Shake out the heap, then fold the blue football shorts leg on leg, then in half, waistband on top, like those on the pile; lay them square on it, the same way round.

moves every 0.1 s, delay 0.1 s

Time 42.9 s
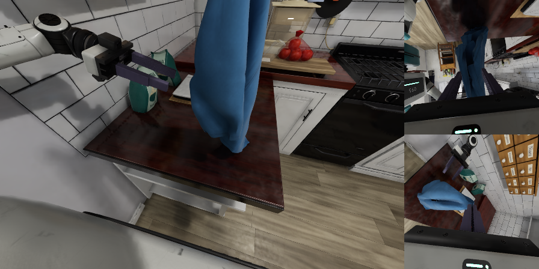C549 R518468331462571560485432571003e577476252 L477545335593534487514501599061e373526281 E514549

hold
hold
hold
hold
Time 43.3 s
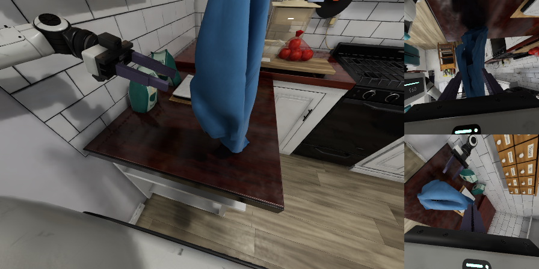C549 R518468331462571560485432571003e577476252 L477545335593534487514501599061e373526281 E514549

hold
hold
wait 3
L498501500499499500500
L495502501498497500500
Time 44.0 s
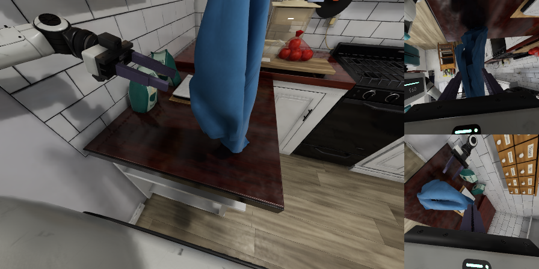C549 R518468331462571560485432571003e577476252 L477545335593534487514501599061e373526281 E514549

L492504503497494501500
L490505504495492502500e493499488
L488507503493491502500e491498484
L486508503492489501500e490502482
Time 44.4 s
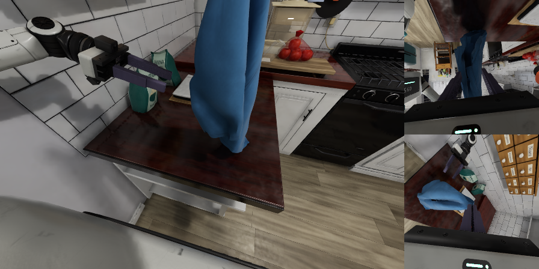C549 R518468331462571560485432571003e577476252 L474547337593535494504507600061e370527276 E514549

L486509503491488500500e490505481
L487509502489487499500e490509480
L489509501488487497500e492512482
L493509499488489495500e493515483
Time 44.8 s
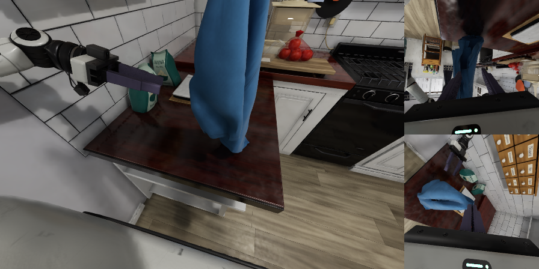C549 R519468331462571560485432571003e577476252 L468551338594535507485523596061e366531268 E514549

L498508498488490494500e494517486
L502507497488491494500e495518488
Re500500499 L506506495488493493500e497519491
L509505494489495493500e500520495
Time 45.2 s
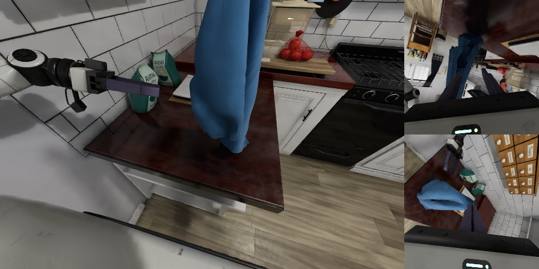C549 R519468331462571560485432571003e577476252 L467554337595528515474542587061e364538262 E514549

L512502493490496492500
L511502494492497494500e500514497
L509502495494498496500e501511499
L507500496496499497500e502509501
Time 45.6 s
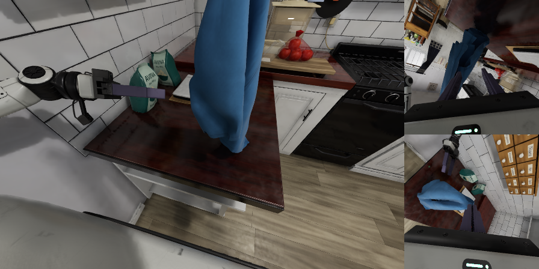C549 R518468331462571560485432571003e577476252 L472555334596521517474556579061e364545261 E514549

L504500498498500498500
L501500499
hold
hold
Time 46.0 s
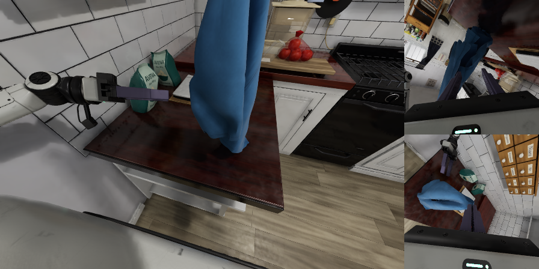C549 R519468331462571560485432571003e577476252 L473556333597519517475559577061e364547261 E514549

hold
L502499499495501495500e501511500
L504499497491502490500e505525502
L505498497490503488500e508534502
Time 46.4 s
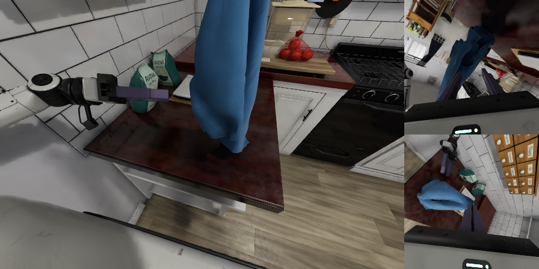C549 R519468331462571560485432571003e577476252 L474555333598513514481565573061e365552262 E514549

L506498497490503488500e511536503
L505498498490502488500e512536500
L504498497490502488500e514536498
L504499497490503488500e516535498
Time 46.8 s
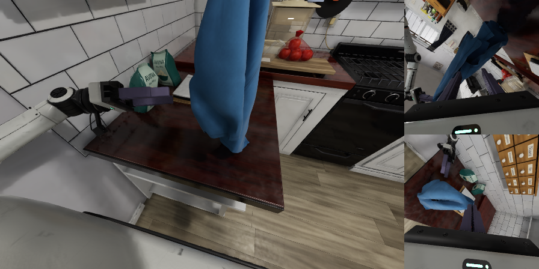C549 R518468331462571560485432571003e577476252 L476554332599496509497578562061e370568262 E514549

L504498498490503488500e517533498
L504498498490502488500e518532496
L504498498491502489500e520531495
L504498498491503489500e521530495
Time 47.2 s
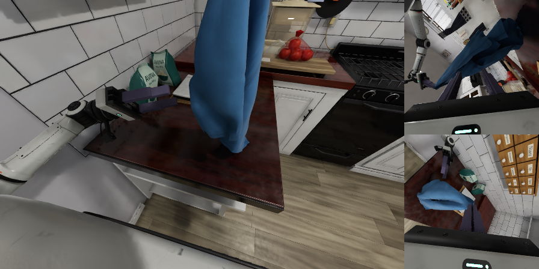C549 R518468331462571560485432571003e577476252 L478554331598480507514586549061e378582260 E514549

L504498498490503488500e522528494
L503499499490502488500e523527492
L503499498490502488500e525526491
L503499498490503488500e526525490
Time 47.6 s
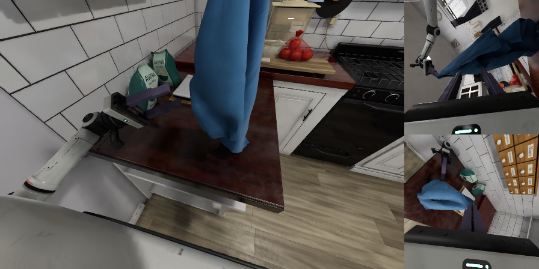C549 R518468331462571560485432571003e577476252 L480553330593463508532588535061e389594257 E514549

L503498499490503489500e527523490
L503498499490502489500e528521489
L503499499490502488500e529520488
L503499499490503488500e530518488
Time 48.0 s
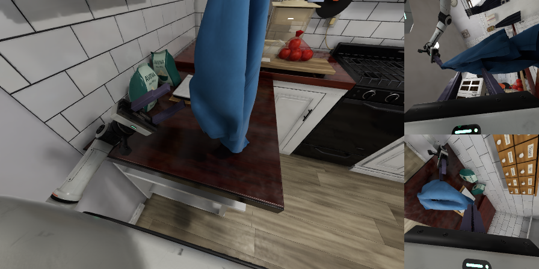C549 R519468331462571560485432571003e577476252 L481552330585449511549585519061e401604252 E514549

L503499499491503489500e528515488
L501499499494501493500
L500500500498500498500
hold
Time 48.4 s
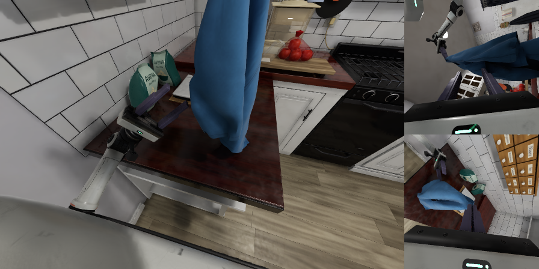C549 R519468331462571560485432571003e577476252 L482552329579441515558581510061e409608248 E514549

hold
hold
L512500501e513505503
L524501504e525509506
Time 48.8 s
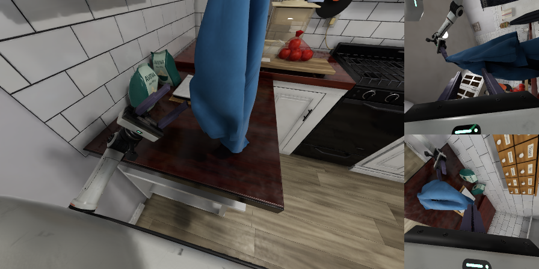C549 R519468331462571560485432571003e577476252 L484552330580441514558581511061e411609249 E514549

L528501505e524507508
L527500505
L521495503
L515489502
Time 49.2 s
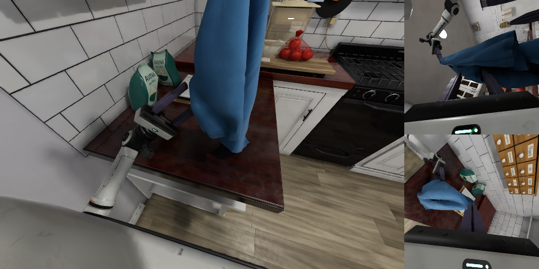C549 R518468331462571560485432571003e577476252 L495552331579441514558581511061e419611253 E514549

L512486502
L511487502
L506493501
L502498500
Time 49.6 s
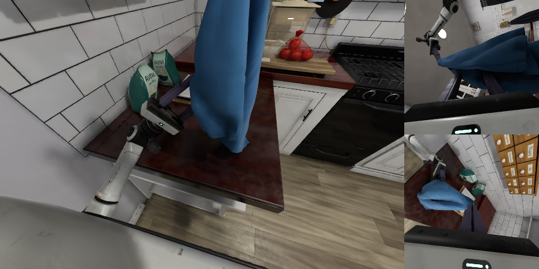C549 R518468331462571560485432571003e577476252 L499547332580441515558581511061e421611256 E514549

L500500500500500500497
L500500500500500500496
L500500500500500500508
hold
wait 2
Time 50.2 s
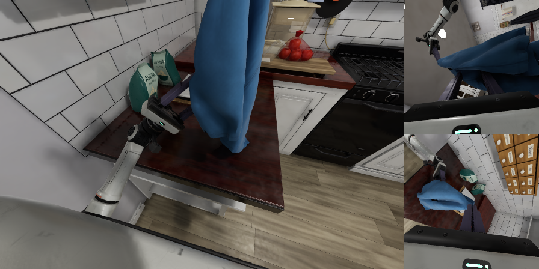C549 R518468331462571560485432571003e577476252 L500547332580441515558581511057e421611256 E514549

hold
hold
hold
L500498501500500500490
L500497502500500500490
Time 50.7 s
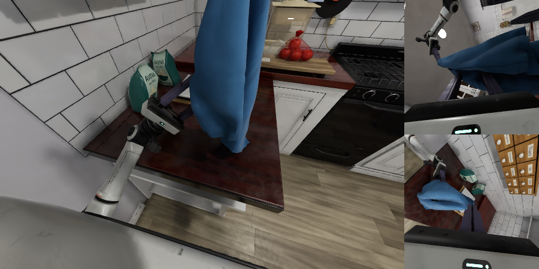C549 R518468331462571560485432571003e577476252 L500546333580441515558581511059e421610256 E514549

L501496503500500500490
L501496503500500500490
L500497502500500500490
L499498500500500500490
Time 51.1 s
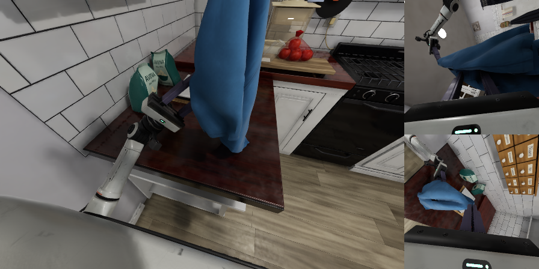C549 R518468331462571560485432571003e577476252 L500545334580441514558581510049e421610258 E514549

L499498500500500500490
L499498500
L499498499
L499498499500500500490
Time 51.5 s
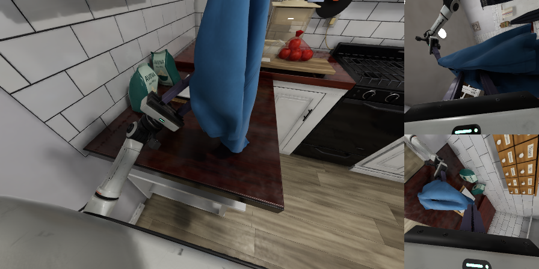C549 R518468331462571560485432571003e577476252 L499544334580441514558581510039e420610258 E514549

L499498500500500500490
L499498500500500500490
L500499500500500500490
L500500499500500500490
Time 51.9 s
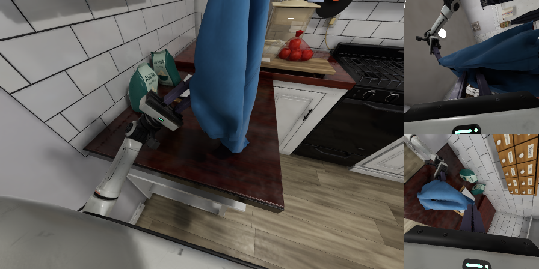C549 R518468331462571560485432571003e577476252 L499543334580441515558581510020e420610258 E514549

L500500499500500500490
L500500500500500500492
L500500500500500500495
L500500500500500500495
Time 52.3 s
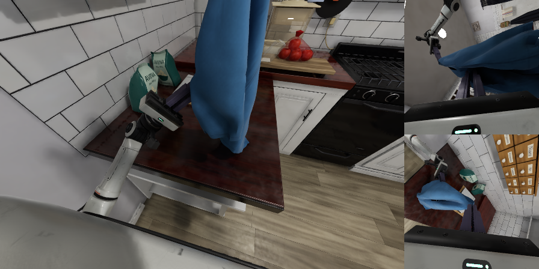C549 R518468331462571560485432571003e577476252 L499544334580441515558581510008e420610258 E514549

hold
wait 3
R502500499503495496500 L492496502496501502500
R504501500506491491500 L484492505491503504500
R505501500507489490500 L480491505489503506500
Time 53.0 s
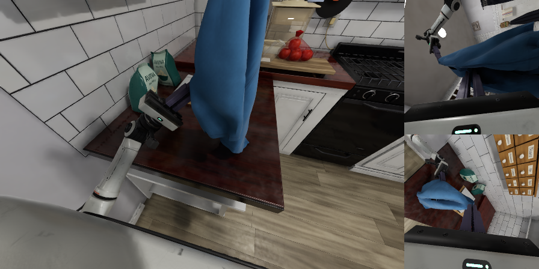C549 R519468331463570560479430568003e578476251 L497542334581444516556583506008e414608259 E514549

R504501499506489490500 L480491505488503506500
R505501499506489490500 L481491505488503505500
R505501500506489490500 L481491505489503504500
R505501500506489490500 L481491505489503505500e465475505
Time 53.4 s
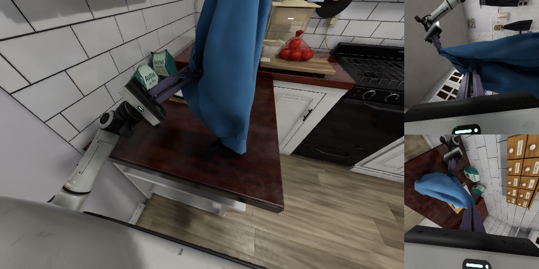C549 R521469331463570561457429556003e580477252 L488538337587455521548587488007e398600261 E514549

R505501500506490490500 L481490505489503505500e464471505
R505502499506490490500 L484487505488501504500e468471504
R506503499506490490500 L488483506486499503500e472472502
R507504499506491491500 L490481506485498502500e474471502
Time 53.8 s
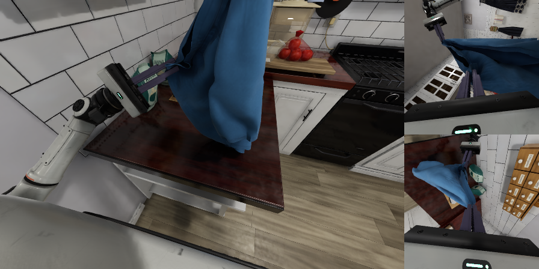C549 R523470331464571561438433541003e582478252 L481533339590466526541586470007e384587263 E514549

R507504499506491491500 L490481506485497502500e473465501
R506504499506491491500 L490481505485497502500e473458501
R506503499506491491500 L490480505485498503500e475456501
R507503499506490491500 L490481505485498503500e479456500
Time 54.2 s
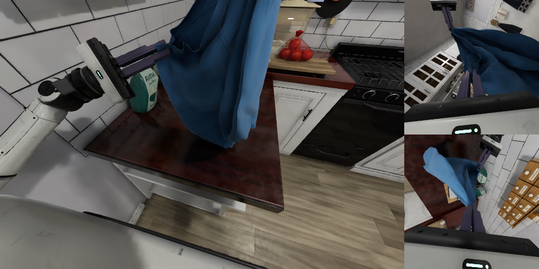C549 R526472330466570563425440526003e586480251 L476525342590477536540579452007e372569264 E514549

R507503500506490491500 L489481505485498502500
R507504500506491491500 L489482505485498502500
R506504499506491491500 L489482505485498503500
R507503499506491491500 L490481504486498503500
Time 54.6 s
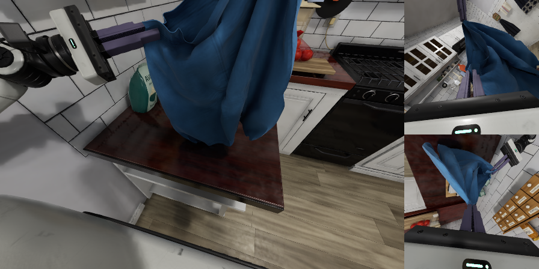C549 R529474330466569564414449508003e590482251 L472517344590490543538567436007e364549262 E514549

R507503499506491491500 L492480504486497502500
R508505499506491490500 L494478506486494500500
R508506500505491490500 L497475507486492499500
R509506500505490490500 L498473508487491499500
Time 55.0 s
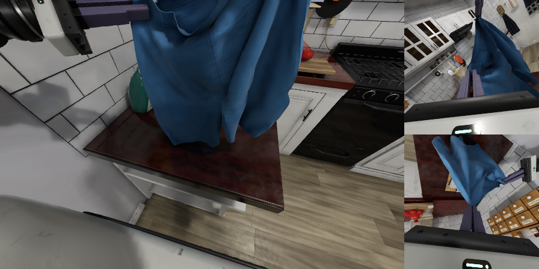C549 R533476330467568566408463492003e594484250 L469507346587502550541553426007e364535263 E514549

R510506500505490490500 L498473509487491498500
R509506499506491490500 L498474508487491498500
R509506499506491490500 L498474507487491498500
R509506500505491490500 L498473507487491498500
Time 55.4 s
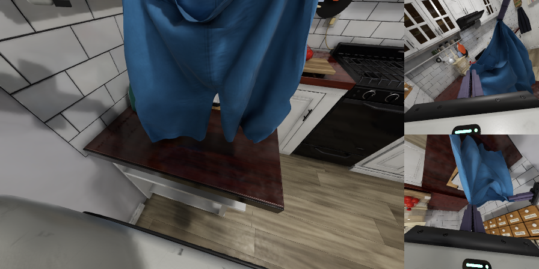C549 R537479330468567567405479476003e598487250 L468496350579512560552537423004e366519263 E514549

R509505500505491490500 L498474507487491498500
R509506500506491489500 L498475507487491499500
R508506500505491490500 L498476507488491499490
R505503500503495494500 L499484504493494499500
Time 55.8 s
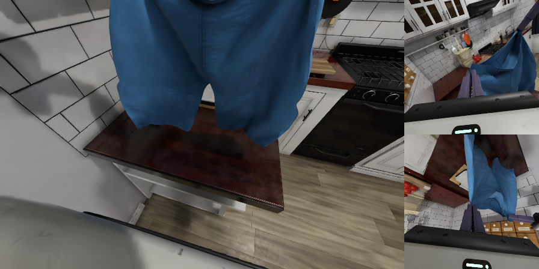C549 R541482330469567568408496461003e602490249 L467485353571523566563521425004e372501261 E514549

hold
Le501497497
hold
hold
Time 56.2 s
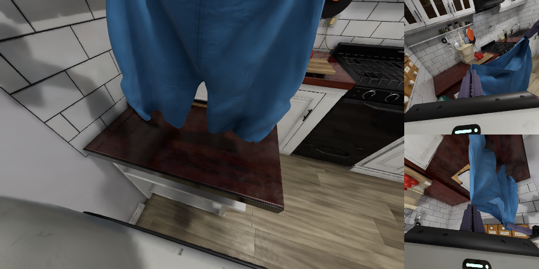C549 R541482330469567568409500459003e602490249 L467482354569525568566517427003e374498259 E514549

hold
hold
L500500500
hold
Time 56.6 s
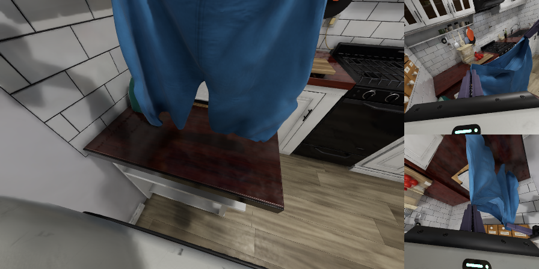C549 R541482330469567568409500459003e602490249 L467482354569525568566517427003e373498260 E514549

hold
hold
hold
hold
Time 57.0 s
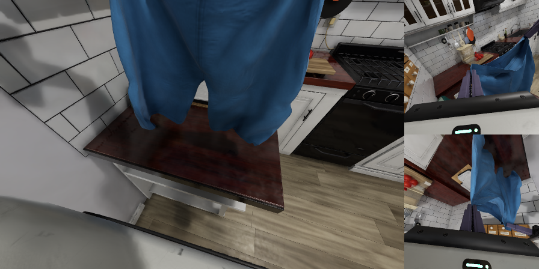C549 R541482330469567568409500459003e602490249 L467482354569525568566517427003e373498260 E514549

hold
hold
hold
hold
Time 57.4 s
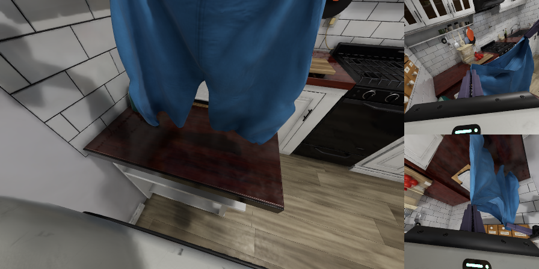C549 R541482330469567568409500459003e602490249 L467482354569525568566517427003e373498260 E514549

hold
hold
hold
hold
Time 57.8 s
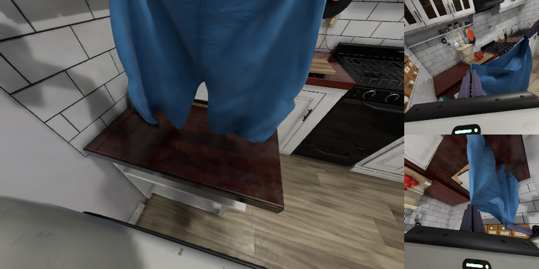C549 R541482330469567568409500459003e602490249 L467482354569525568566517427003e373498260 E514549

hold
hold
hold
hold
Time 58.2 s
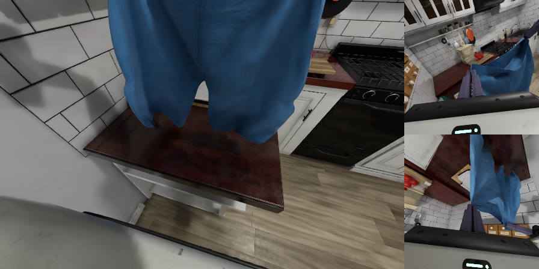C549 R541482330469567568409500459003e602490249 L467482354569525568566517427003e373498260 E514549

hold
hold
hold
hold
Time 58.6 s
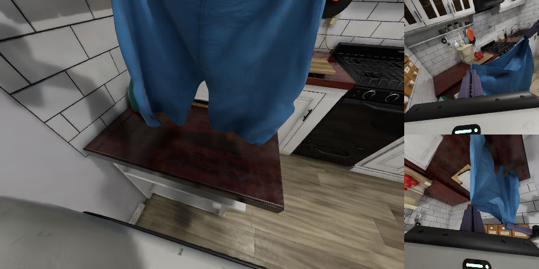C549 R541482330469567568409500459003e602490249 L467482354569525568566517427003e373498260 E514549

hold
hold
hold
hold
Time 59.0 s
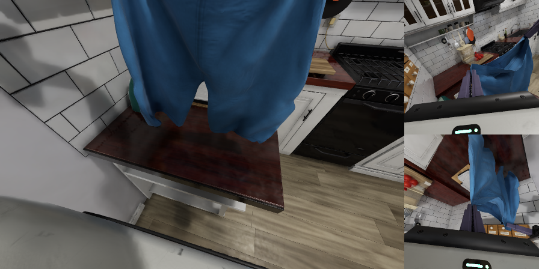C549 R541482330469567568409500459003e602490249 L467482354569525568566517427003e373498260 E514549

hold
hold
hold
hold
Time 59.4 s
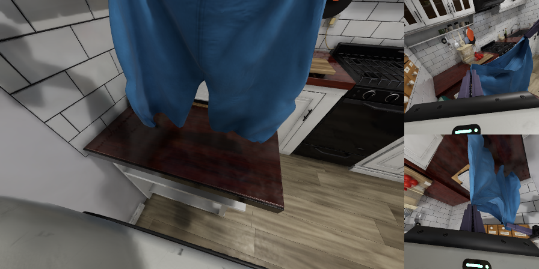C549 R541482330469567568409500459003e602490249 L467482354569525568566517427003e373498260 E514549

hold
hold
hold
hold
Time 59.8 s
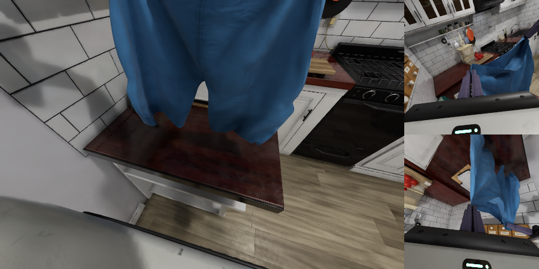C549 R541482330469567568409500459003e602490249 L467482354569525568566517427003e373498260 E514549

hold
hold
hold
hold
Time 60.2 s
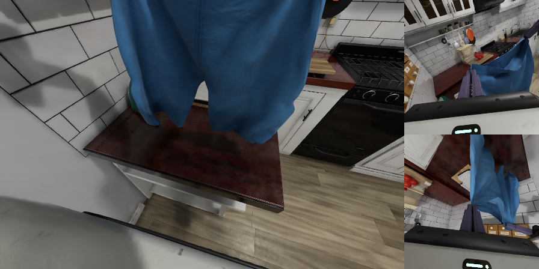C549 R541482330469567568409500459003e602490249 L467482354569525568566517427003e373498260 E514549

hold
hold
hold
hold
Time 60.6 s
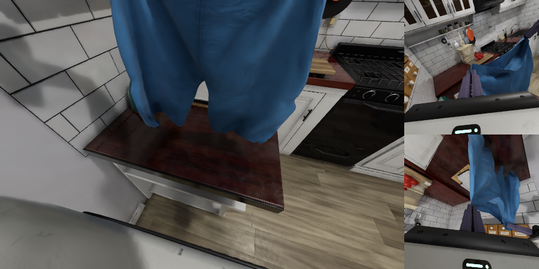C549 R541482330469567568409500459003e602490249 L467482354569525568566517427003e373498260 E514549

hold
hold
hold
hold
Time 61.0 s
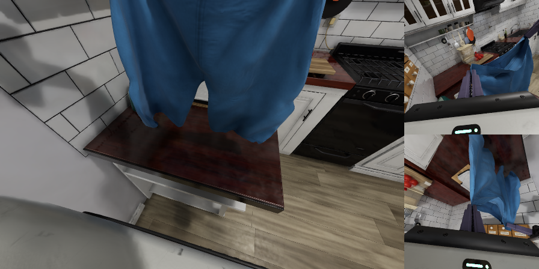C549 R541482330469567568409500459003e602490249 L467482354569525568566517427003e373498260 E514549

hold
hold
hold
hold
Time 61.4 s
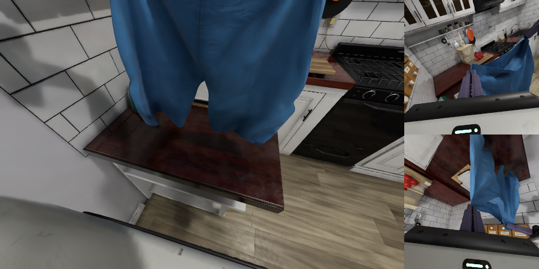C549 R541482330469567568409500459003e602490249 L467482354569525568566517427003e373498260 E514549

hold
R501502499 L499502500501505502500
R502505499 L498504501503511505500
R502506500 L496505502504513506500
R502505500 L497505501505513506500
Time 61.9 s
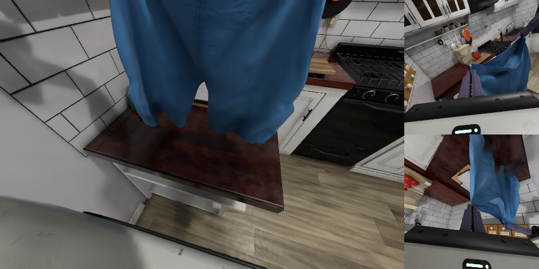C549 R542483330469567568409500459003e603491249 L466483354575527561557523421003e373502264 E514549

R502505499 L498505500505513506500
R502505498 L497505500504511506500
R502503499 L498503500503507504500
hold
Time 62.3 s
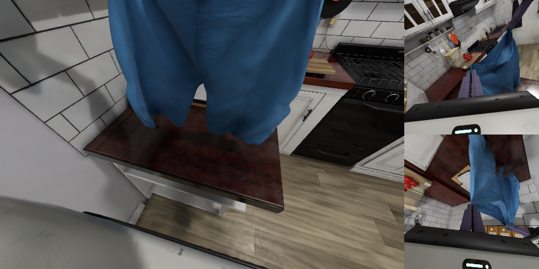C549 R542486330469567568409500459003e604493248 L465486354582530549540532414003e374504268 E514549

hold
hold
hold
R501495504 L501495504
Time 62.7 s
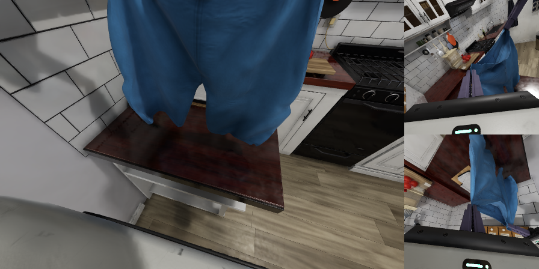C549 R542486330469567568409500459003e604493249 L465486354582530548539533414003e374504268 E514549

R503490508 L502490508
R504488509 L502489510
R504488509 L502489510
R503488509 L503488509e510492509
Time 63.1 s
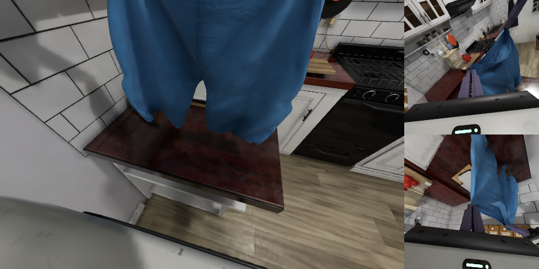C549 R544482333469567567409500458003e601490250 L466482358582531548538533414003e377499271 E514549

R503488509 L503487509e510494511
R503488509 L502488510e510493510
R503487510 L503488510e510492509
R503488510 L503488509e511492508
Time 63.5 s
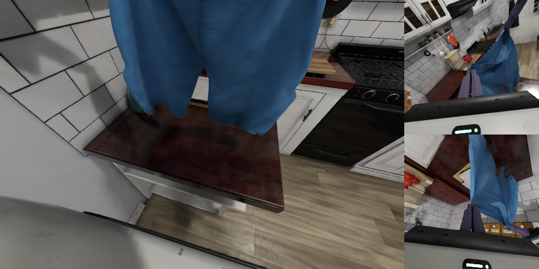C549 R545477337469567567409500458003e595487253 L468476362582531548538533414003e382496275 E514549

R503488509 L502488509e511493509
R502489507501500499500e486502514 L502488509e511495510
R502492505e486513524 L502488509e512495511
R502498503500500501500e492512518 L503489510e513495511
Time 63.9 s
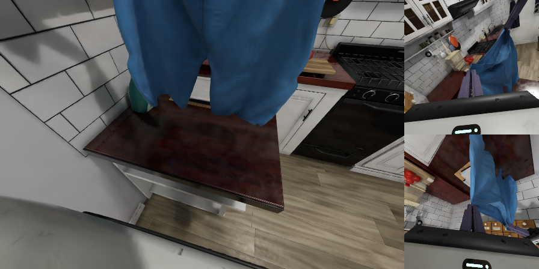C549 R546472341469567568409501458003e589488259 L469471366582531548538533414003e387494279 E514549

R502500501 L502491508e510496508
L501494503e505498504
hold
hold
